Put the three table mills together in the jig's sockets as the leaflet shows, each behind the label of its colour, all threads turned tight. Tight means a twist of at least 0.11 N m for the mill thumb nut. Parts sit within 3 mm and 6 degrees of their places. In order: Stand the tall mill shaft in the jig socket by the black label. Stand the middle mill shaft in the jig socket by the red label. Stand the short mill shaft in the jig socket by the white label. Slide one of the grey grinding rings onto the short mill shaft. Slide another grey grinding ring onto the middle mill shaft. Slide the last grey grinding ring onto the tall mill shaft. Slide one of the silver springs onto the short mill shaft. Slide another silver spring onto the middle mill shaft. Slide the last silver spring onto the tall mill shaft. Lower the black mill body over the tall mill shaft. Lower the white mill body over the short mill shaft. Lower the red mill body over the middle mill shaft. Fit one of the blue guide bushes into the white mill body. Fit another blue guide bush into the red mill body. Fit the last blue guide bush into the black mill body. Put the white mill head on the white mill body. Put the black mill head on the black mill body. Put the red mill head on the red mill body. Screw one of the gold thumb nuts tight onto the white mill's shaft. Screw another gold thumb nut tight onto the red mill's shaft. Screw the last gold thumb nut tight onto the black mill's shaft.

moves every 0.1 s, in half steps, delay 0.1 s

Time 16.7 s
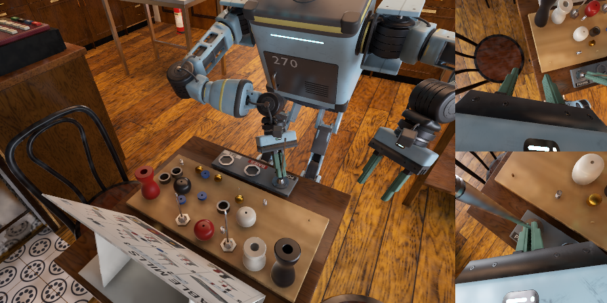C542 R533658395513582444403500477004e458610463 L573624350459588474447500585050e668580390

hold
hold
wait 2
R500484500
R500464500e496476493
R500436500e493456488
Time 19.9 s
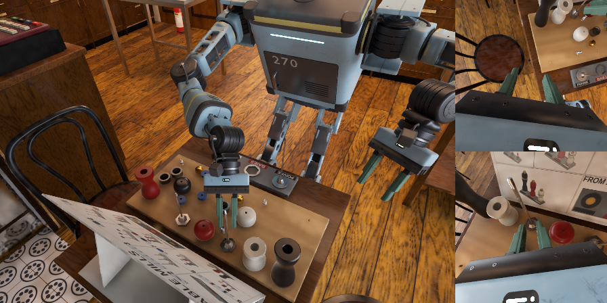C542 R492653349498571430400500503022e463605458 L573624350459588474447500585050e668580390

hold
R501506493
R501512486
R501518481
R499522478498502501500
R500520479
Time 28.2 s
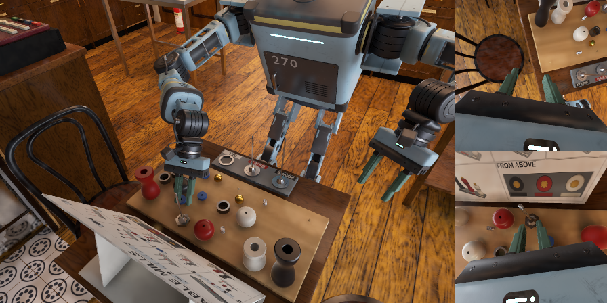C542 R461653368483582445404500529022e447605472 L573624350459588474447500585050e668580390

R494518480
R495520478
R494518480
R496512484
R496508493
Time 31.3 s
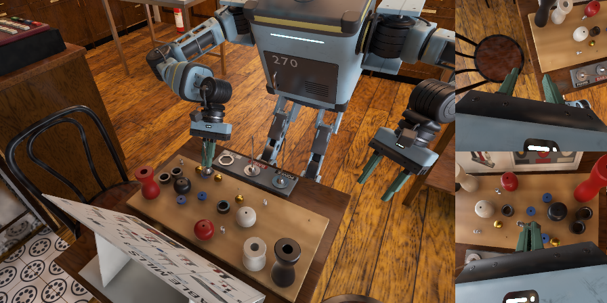C542 R478646399483582445404499529004e437605487 L573624350459588474447500585050e668580390

R546522591e495522532
R543532584e498528530
R529532555e503524519
R515532528
R506518511
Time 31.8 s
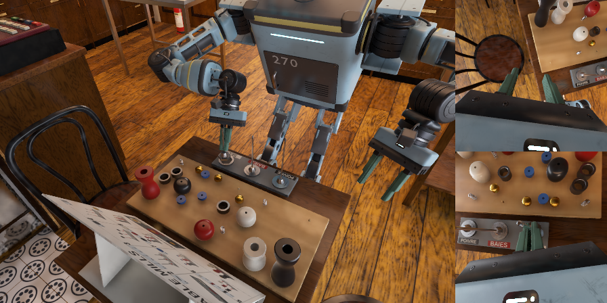C542 R490653421483582446404500529004e436612496 L573624350459588474447500585050e668580390

hold
hold
hold
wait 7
R502506499499502498500
R502514499
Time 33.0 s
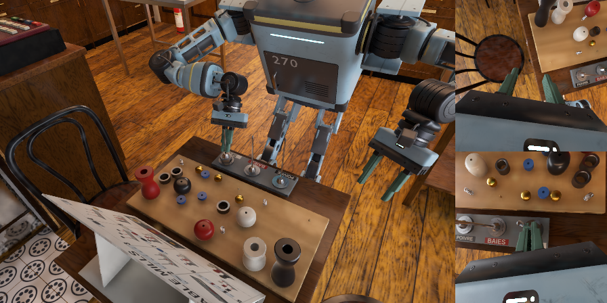C542 R490655422483582446404500529004e436612496 L573624350459588474447500585050e668580390

R500518500
R498516501
R501510502
R500504500
hold
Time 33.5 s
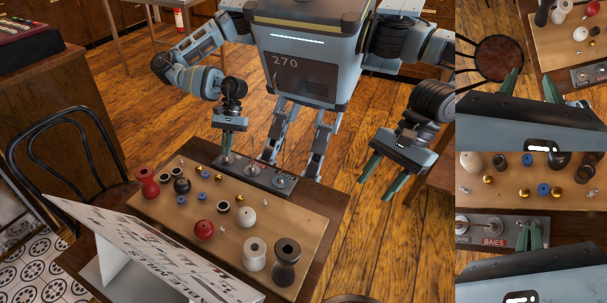C542 R490658422483582446405500530004e437614497 L573624350459588474447500585050e668580390

hold
R500502500500500500515
hold
hold
hold
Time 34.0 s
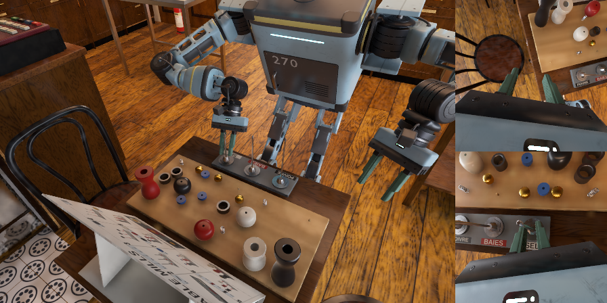C542 R490658422483582446405500530019e437614497 L573624350459588474447500585050e668580390

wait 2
R500486500
R500468500
R500442500e491470487
R500422500e490458481
R499408498e490452478
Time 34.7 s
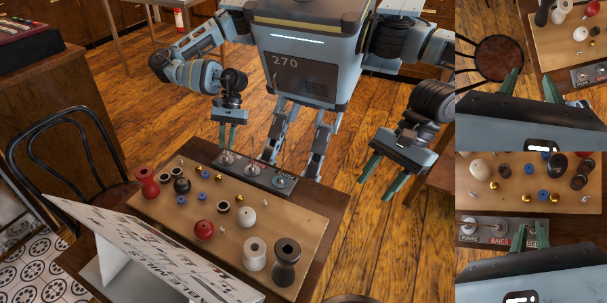C542 R490649422483582445405500530019e436611496 L573624350459588474447500585050e668580390

R502404499e491452475
R499412498e494452476
R492430498500502500506
R472464490500504500500
R449500482500508500507
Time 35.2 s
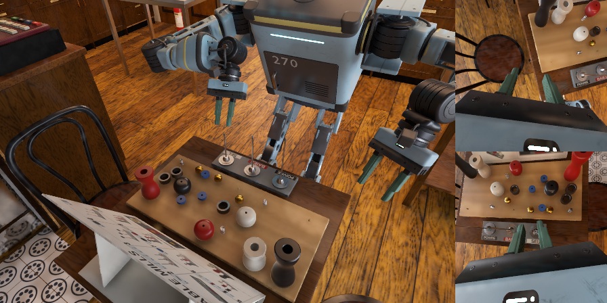C542 R489627421483582445405500531025e434599490 L573624350459588474447500585050e668580390

R433532477500512500500
R426552476500514500507
R424562477500514500500
R426566476500514500506
R429568477500514500500e498516526
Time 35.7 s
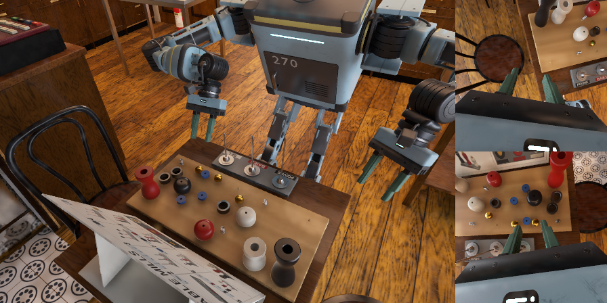C542 R470638415477582448409500542045e431602499 L573624350459588474447500585050e668580390

R431568478500512500506
R434566479498512501500
R439564480498512501500
R454548486500508500500
R470530491500504500500
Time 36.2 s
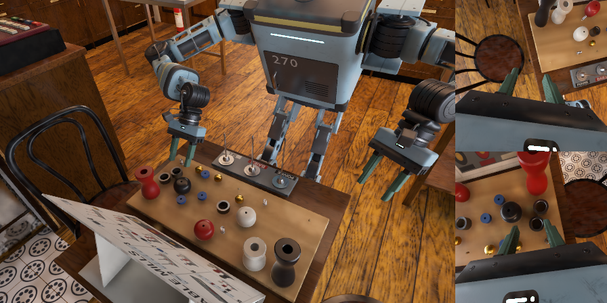C542 R452656409471582451415500552051e432607504 L573624350459588474447500585050e668580390

R486514496
R497504499500502500503
hold
hold
hold
R500510500
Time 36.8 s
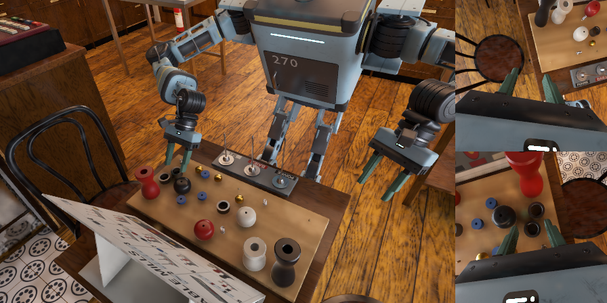C542 R449659409470582452416500554054e433609504 L573624350459588474447500585050e668580390

R500522500
R500528500
R500524500
R500514500
hold
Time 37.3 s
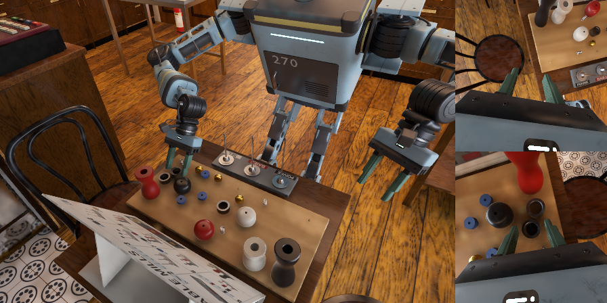C542 R449664409470582452416500554054e433611505 L573624350459588474447500585050e668580390

hold
R500500500501500502460
R500500500501500502460
R502500499500500500460
R500500500500500500463
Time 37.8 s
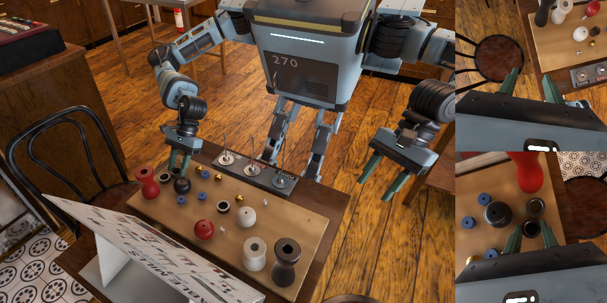C542 R449665409469582452416500554037e434611504 L573624350459588474447500585050e668580390

hold
hold
R500486500e495488498
R503468501e492480498
R514442504500498500500e490476498
R530424509500496500500e489472497
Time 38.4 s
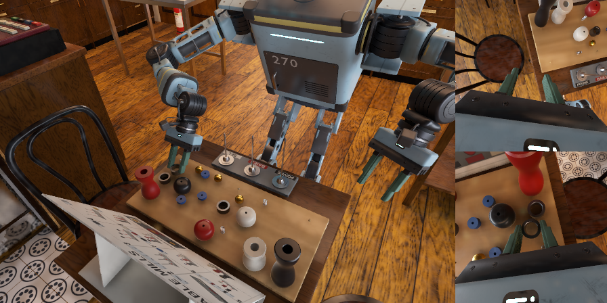C542 R450660409469582452415500553036e433609504 L573624350459588474447500585050e668580390

R550420517500492500500e492472493
R563424521500488500500e494474489
R574434524500486500500e499480485
R579442526500486500500e501484477
R585446527500484500500e506486469
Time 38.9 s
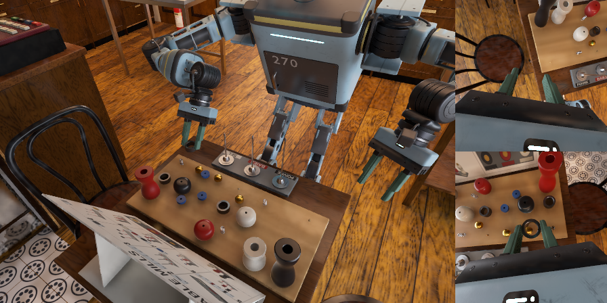C542 R466640414474582449411500545036e431602502 L573624350459588474447500585050e668580390

R588452528502484499500e511488460
R585464527502484499500e513490457
R579478526500486500500e514498458
R555498518500490500500
R527514508
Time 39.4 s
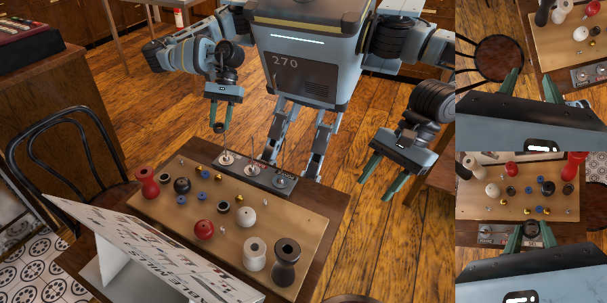C542 R488630421482582446405500532036e434600492 L573624350459588474447500585050e668580390

R510516502
R503506501500498500500
hold
hold
hold
R500512500
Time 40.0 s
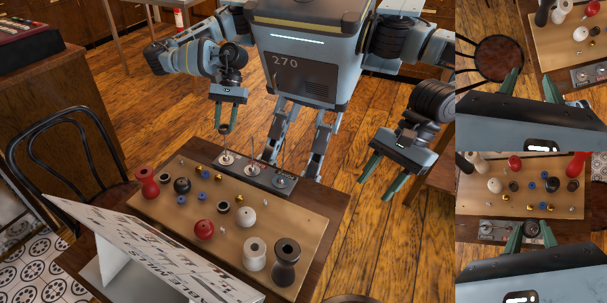C542 R490632422482582446405499530036e435601490 L573624350459588474447500585050e668580390

R500526500502500499500
R500546500
R500564500
R500578500e506536520
R500580500e506534520
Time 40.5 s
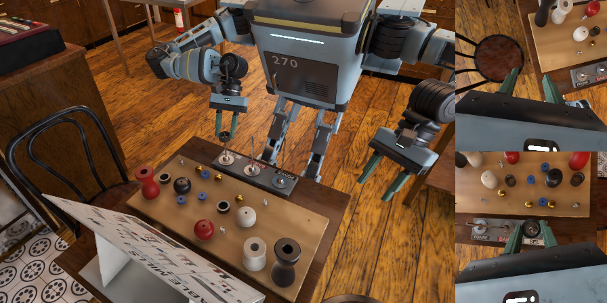C542 R490642422483583447405500530036e435607493 L573624350459588474447500585050e668580390

R500570500e507532517
R499558503e506526515
R499542503e504518512
R500526500e504512507
R500520500e502508504
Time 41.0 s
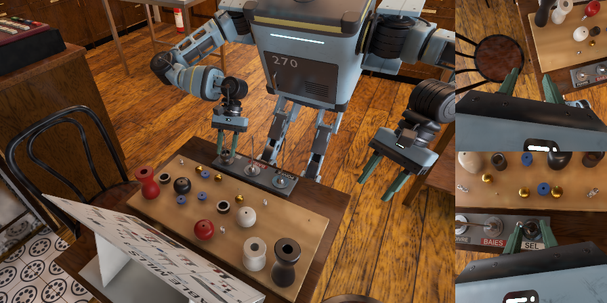C542 R490659422483583446405500530036e437614497 L573624350459588474447500585050e668580390

R500516500
R500510500
hold
hold
R500502500500500500512
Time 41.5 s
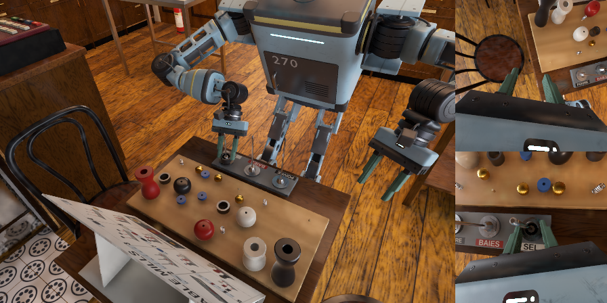C542 R490662422483582446405500530036e438616497 L573624350459588474447500585050e668580390

hold
hold
hold
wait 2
R500484500
R500464500
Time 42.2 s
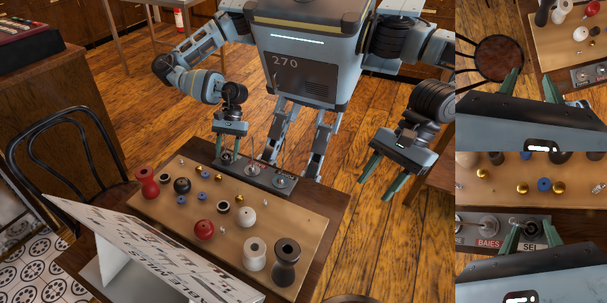C542 R490662422483583446405500530048e438616497 L573624350459588474447500585050e668580390

R500438500
R500414500e490458481
R500400500e489448474
R499400498e491448475
R494416497e490456485
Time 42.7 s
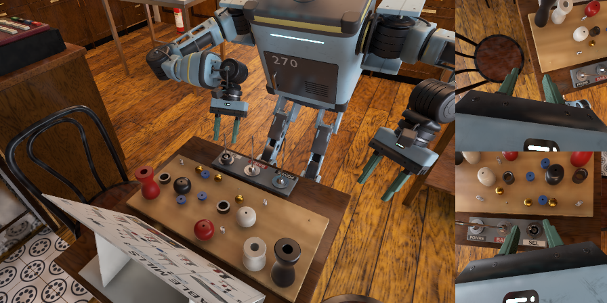C542 R490641422483582446405500530048e435607493 L573624350459588474447500585050e668580390

R483438493500498500500
R457474482500494500500
R430506472500490500503
R419532466500486500500
R416544466500486500500
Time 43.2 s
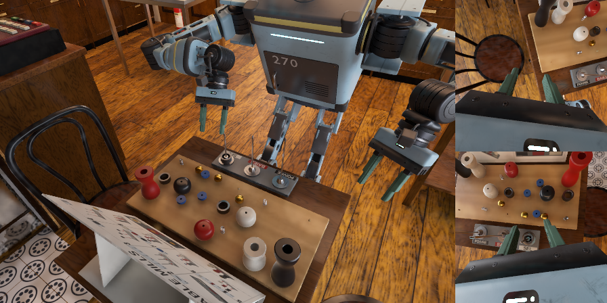C542 R476634416487583445403500523051e430600501 L573624350459588474447500585050e668580390

R416552466499486498500
R419556466497486499500e493502538
R419556466498488501500
R419556468498488501500
R422558469500488500500
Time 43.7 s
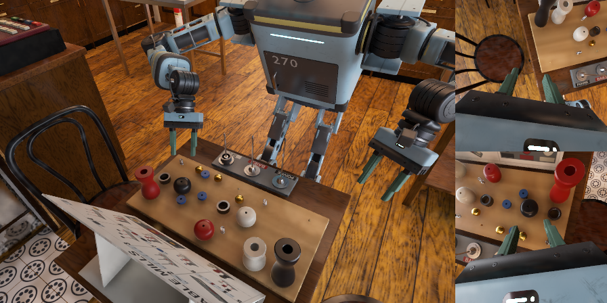C542 R456647408493582444401500512051e429601509 L573624350459588474447500585050e668580390

R428556471500488500500
R446544479498490501500
R466528487498494501500
R485512492
R496504497
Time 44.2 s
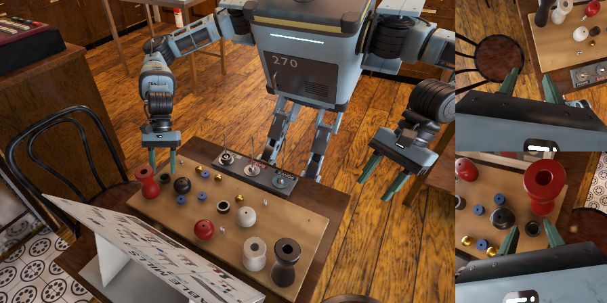C542 R441658402498582443400500503051e430604509 L573624350459588474447500585050e668580390

hold
hold
hold
R501512502
R501524502
R500530500502502499500
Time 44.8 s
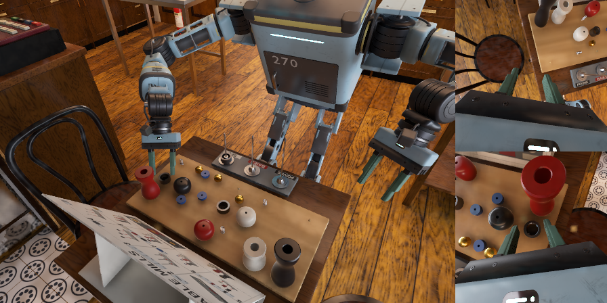C542 R441660402498582443400500504051e430604509 L573624350459588474447500585050e668580390

R500526500
R500514500500500500500
hold
R500500500
R500500500500500500460
R500500500500500500460
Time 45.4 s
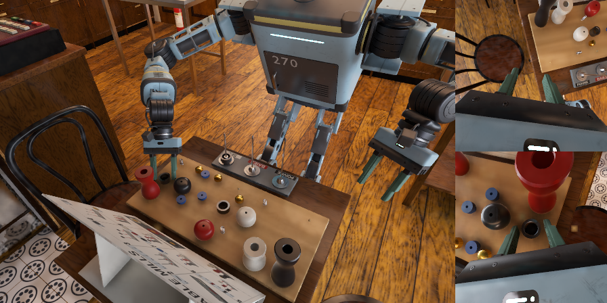C542 R441665402498582443400500504051e431607509 L573624350459588474447500585050e668580390

R500500500500500500460
R500500500500500500462
hold
hold
R500484500
R504466500
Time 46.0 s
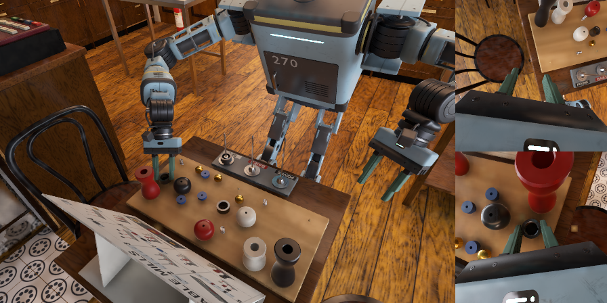C542 R441664402498582443400500504037e431606509 L573624350459588474447500585050e668580390

R522442502e491472500
R546426505
R565424506
R579432508
R587438506
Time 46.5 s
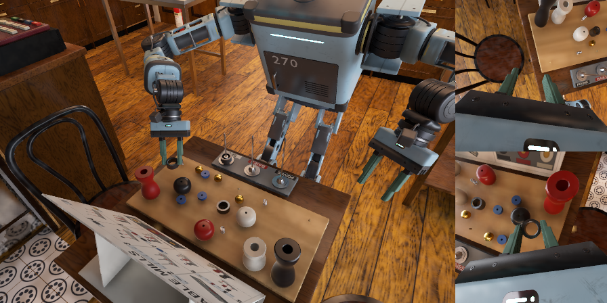C542 R452647403498582443400500504037e429601508 L573624350459588474447500585050e668580390

R592446507
R595450508
R595452508e510486451
R595454508e516484441
R596458510e522488436
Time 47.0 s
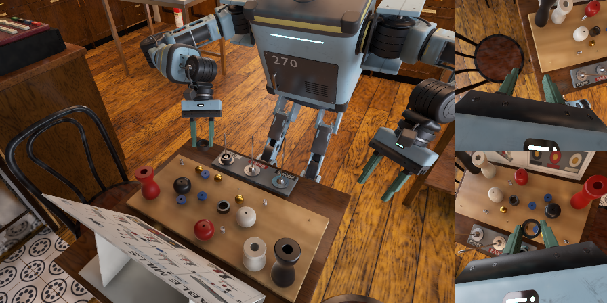C542 R477633405498582443400500504037e431598498 L573624350459588474447500585050e668580390

R598462509e528488430
R600464508
R598472509
R591480508
R565498506
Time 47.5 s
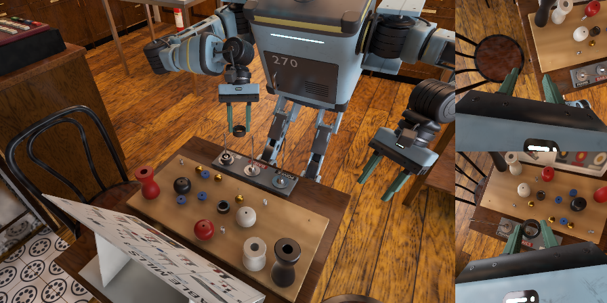C542 R504624408498582443400500504037e439595479 L573624350459588474447500585050e668580390

R536512503
R514512501
hold
hold
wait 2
R499514498
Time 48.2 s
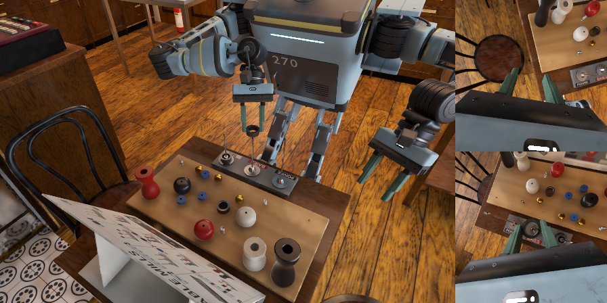C542 R511625408498582443400500504037e444596472 L573624350459588474447500585050e668580390

R501532497
R502558499e500526509
R500578500
R498590501
R500592500
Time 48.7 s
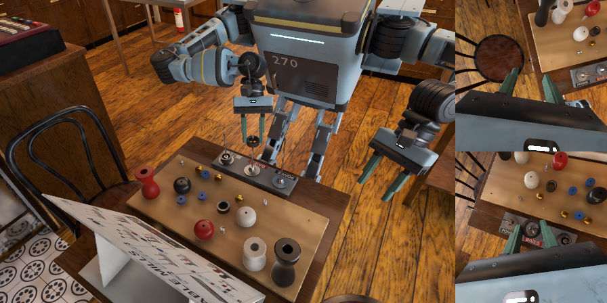C542 R512637408498582443400500504037e445602474 L573624350459588474447500585050e668580390

R500588500e506544520
R500578500e506534515
R501558502
R501538502
R500524500
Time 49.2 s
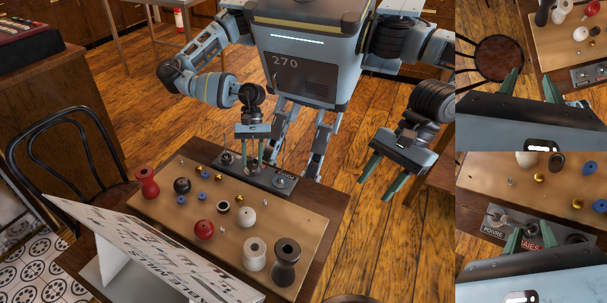C542 R512659408498582443400500504037e446614478 L573624350459588474447500585050e668580390

R500518500
R500510500
hold
hold
R500502500500500500511
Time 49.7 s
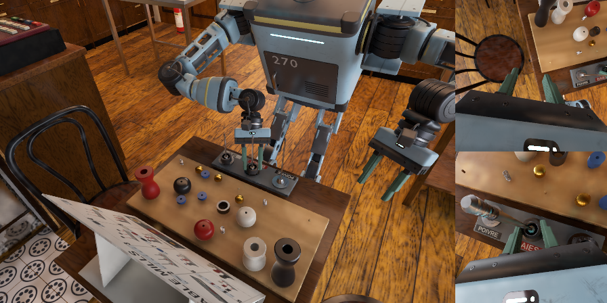C542 R512663408498582443400500504037e447616480 L573624350459588474447500585050e668580390

hold
hold
R500500500
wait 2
R500486500
R500466500
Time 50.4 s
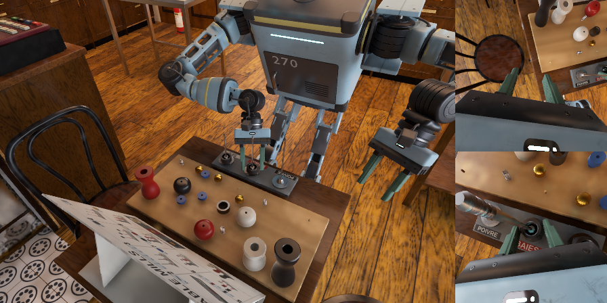C542 R512663408498582443400500504048e447616480 L573624350459588474447500585050e668580390

R500440500
R500420500e491454480
R500406500e492444477
R500402500e495446478
R498408496503498501500e496450480
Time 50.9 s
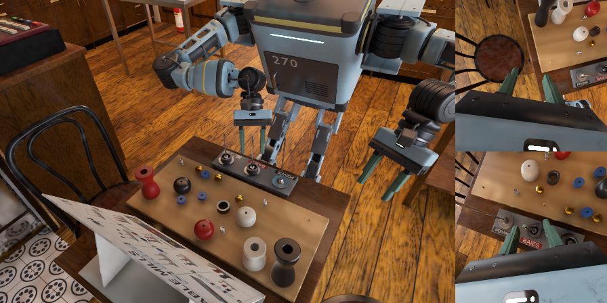C542 R511643408498582443400500504048e445607476 L573624350459588474447500585050e668580390

R494420489503496501500e494454485
R481450469500488500500e489466501
R467484447500480500500e483484516
R458518434500474500500e485502519
R457540428499470498500e491510516
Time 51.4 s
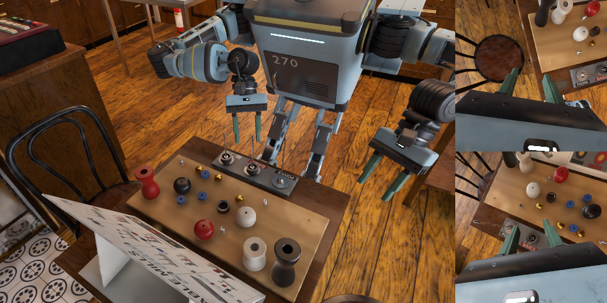C542 R506629400504583444400500492048e443597474 L573624350459588474447500585050e668580390

R458552430499470498500
R457556432498472501500
R459564436498472501500
R462566438497472499500
R465570444499476498500
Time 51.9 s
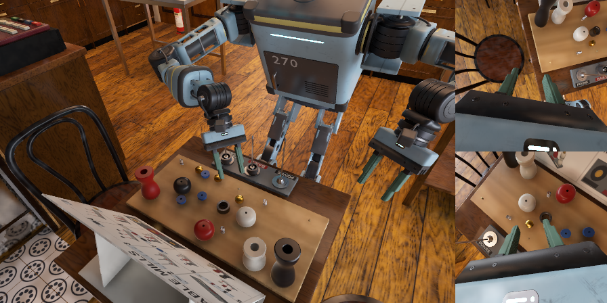C542 R495644381520582447406500466048e443601476 L573624350459588474447500585050e668580390

R470570453500480500500
R481558469498486501500
R492540486
R498522496
R500508500
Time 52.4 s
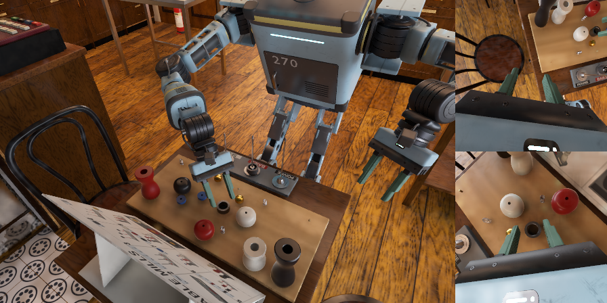C542 R489658372527582449411500454048e448608472 L573624350459588474447500585050e668580390

hold
hold
hold
R500512500
R500522500503500501500
R500528500e505504497
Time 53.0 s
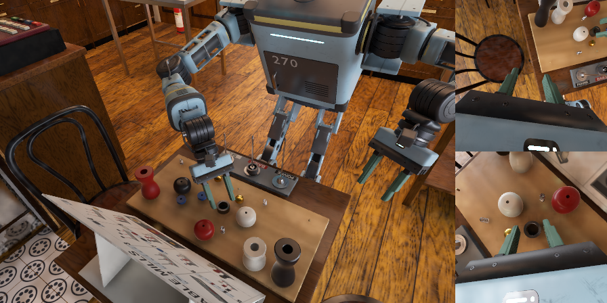C542 R489661372526582449411500454048e448608472 L573624350459588474447500585050e668580390

R500524500
R498516501
hold
hold
R500500500500500500460
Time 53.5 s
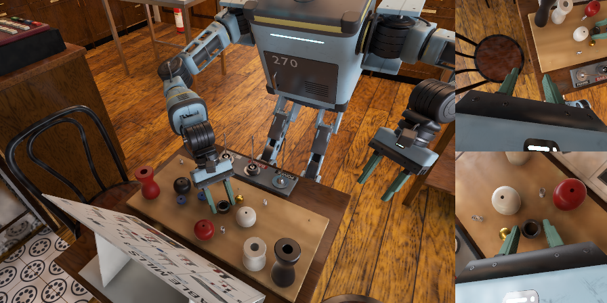C542 R489665372526582450411500454048e449610472 L573624350459588474447500585050e668580390

R500500500500500500460
R500500500500500500460
R500500500500500500490
R500500500500500500490
R500500500500500500490
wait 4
R500486500
R500468500
